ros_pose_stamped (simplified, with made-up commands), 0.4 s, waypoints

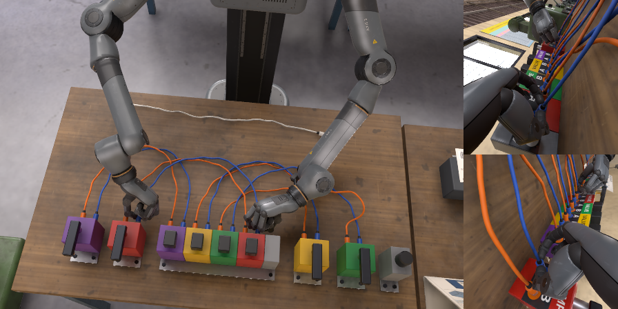R 732 -270 44, 68 -17 -71, 7 98 -17, 2, tips 17 32 108, 25 56 109, 6 45 63, -14 43 56. L 731 61 43, 68 -27 -68, -13 87 -48, 2, tips 17 -32 107, 25 -56 109, 6 -45 63, -14 -43 56. Base. Camera 1062 -4 1234, -43 -2 -90, -10 100 2
right_pose: {position: {x: 0.7319, y: -0.2702, z: 0.0438}, orientation: {x: 0.002, y: 0.925, z: -0.093, w: 0.367}}
right_gripper: {position: 0.0019}
right_thumb: {thumb_x: 0.0167, thumb_y: 0.0317, thumb_z: 0.1076}
right_index: {index_x: 0.0247, index_y: 0.0556, index_z: 0.1090}
right_middle: {middle_x: 0.0056, middle_y: 0.0448, middle_z: 0.0628}
right_ring: {ring_x: -0.0136, ring_y: 0.0427, ring_z: 0.0562}
left_pose: {position: {x: 0.7308, y: 0.0608, z: 0.0434}, orientation: {x: -0.153, y: 0.903, z: -0.210, w: 0.343}}
left_gripper: {position: 0.0018}
left_thumb: {thumb_x: 0.0172, thumb_y: -0.0325, thumb_z: 0.1075}
left_index: {index_x: 0.0248, index_y: -0.0564, index_z: 0.1093}
left_middle: {middle_x: 0.0056, middle_y: -0.0452, middle_z: 0.0633}
left_ring: {ring_x: -0.0136, ring_y: -0.0431, ring_z: 0.0560}
base: {forward: 0.0000, left: 0.0000, turn_left: 0.000}

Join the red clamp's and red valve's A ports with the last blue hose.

right_pose: {position: {x: 0.7377, y: -0.2691, z: 0.0421}, orientation: {x: -0.014, y: 0.925, z: -0.086, w: 0.369}}
right_gripper: {position: 0.0000}
right_thumb: {thumb_x: 0.0236, thumb_y: 0.0638, thumb_z: 0.0865}
right_index: {index_x: 0.0227, index_y: 0.0276, index_z: 0.0830}
right_middle: {middle_x: 0.0056, middle_y: 0.0448, middle_z: 0.0638}
right_ring: {ring_x: -0.0136, ring_y: 0.0427, ring_z: 0.0572}
left_pose: {position: {x: 0.7366, y: 0.0610, z: 0.0444}, orientation: {x: -0.157, y: 0.902, z: -0.208, w: 0.344}}
left_gripper: {position: 0.0000}
left_thumb: {thumb_x: 0.0239, thumb_y: -0.0642, thumb_z: 0.0865}
left_index: {index_x: 0.0228, index_y: -0.0284, index_z: 0.0829}
left_middle: {middle_x: 0.0056, middle_y: -0.0452, middle_z: 0.0643}
left_ring: {ring_x: -0.0134, ring_y: -0.0426, ring_z: 0.0564}
